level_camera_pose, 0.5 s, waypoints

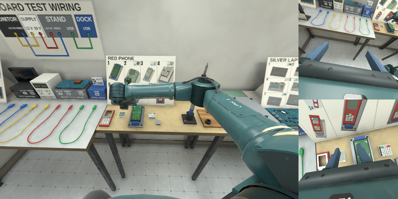R -113 405 485, 1 78 63, 100 0 -1, 49. L -559 272 -24, 3 50 87, 100 4 -6, 110. Base. Head -22 38. Camera 485, 0 61 79, 100 0 0
R472601371501578563600500499049 L360568244503550587600504494110 B500500500 E500500

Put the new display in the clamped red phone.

R461612370501577563600500499049
